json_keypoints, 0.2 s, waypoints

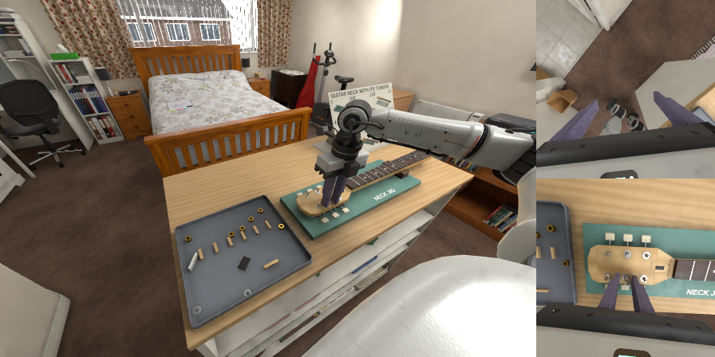R 380 -424 63, 0 0 -100, -17 -99 0, 26. L 439 322 202, 0 0 -100, 74 -68 0, 128. Base. Camera 142 -46 468, 66 -42 -62, -54 -84 0
{"right": {"points": [380.2, -423.8, 182.6, 384.3, -401.4, 62.6, 376.4, -447.1, 62.7]}, "left": {"points": [440.0, 321.9, 321.6, 494.0, 271.8, 201.4, 384.9, 371.7, 201.8]}, "base": [0.0, 0.0, 0.000]}

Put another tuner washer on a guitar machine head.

{"right": {"points": [379.6, -421.8, 197.8, 384.1, -399.3, 77.8, 376.2, -445.0, 77.9]}}
